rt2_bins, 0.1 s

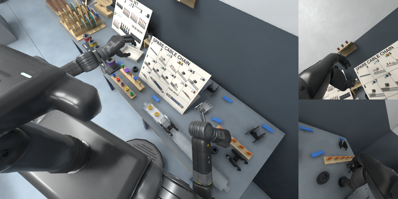R 332 -371 102, 4 -16 -99, 44 -88 17, 21, tips 15 22 124, 15 72 125, 7 43 74, -10 40 66, -22 39 60. L 469 199 330, 68 -19 -71, -68 19 -71, 41, tips 15 -19 124, 24 -75 125, 6 -74 125, -10 -40 66, -22 -39 59. Base. Camera 48 -163 817, 39 25 -88, 49 -87 -3

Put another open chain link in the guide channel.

0 126 113 125 132 127 107 199 128 128 128 128 128 128 128 128 128 128 128 128 128 128 128 128 128 128 128 128 128 146 128 128 128 128 128 128 128 128 128 128 128 128 128 128 128 128 128 128
